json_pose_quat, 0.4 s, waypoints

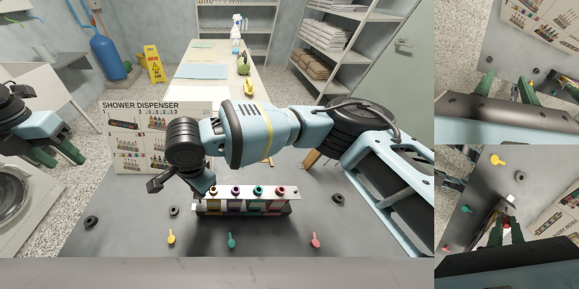R 367 58 929, 1 -1 -100, 65 76 0, 16. L 381 357 1055, 1 -1 -100, 15 -99 1, 52. Base. Head 0 48. Camera 183 0 1333, 67 0 -74, 0 -100 0
{"right": {"position": [0.367, 0.058, 0.929], "rotation": [0.007, 0.345, 0.939, -0.001], "gripper": 0.016}, "left": {"position": [0.381, 0.357, 1.055], "rotation": [0.004, 0.997, 0.076, 0.004], "gripper": 0.052}, "base": [0.000, 0.000, 0.000], "head": [-0.001, 0.838]}

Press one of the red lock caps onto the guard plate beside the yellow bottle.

{"right": {"position": [0.367, 0.058, 0.932], "gripper": 0.030}}
